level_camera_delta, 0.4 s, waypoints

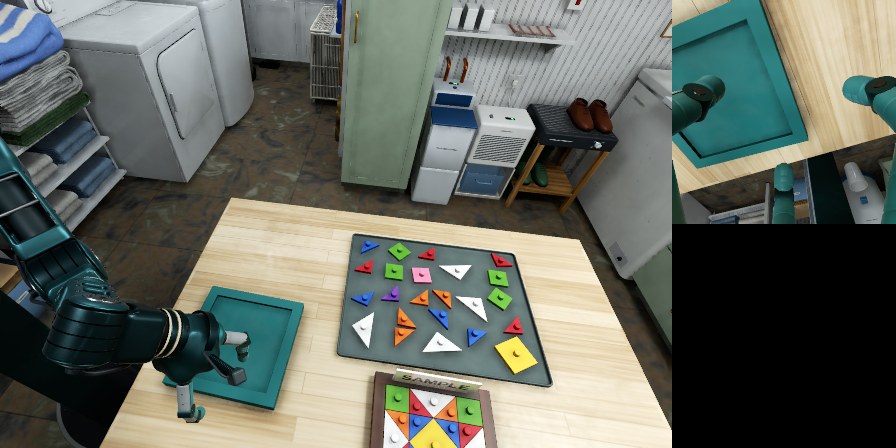R -192 581 200, 0 100 0, -87 0 -50, 99, tips 0 -58 153, 50 29 152, -50 29 152. Base. Camera 732, 3 73 69, 100 -4 0

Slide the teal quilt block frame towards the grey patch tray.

R475560468500517500501t500500500i500500500m500500500
